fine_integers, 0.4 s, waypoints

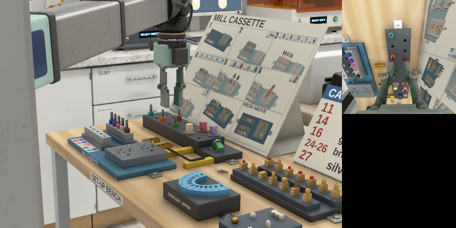R 596 -679 82, 0 1 -100, -1 -100 -1, 23. Camera -529 -24 390, 84 -49 -25, -50 -86 -1
59591,-67870,8155,-31347,102,-53,2307

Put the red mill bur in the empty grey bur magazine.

59293,-69755,4767,-31385,106,-44,2308
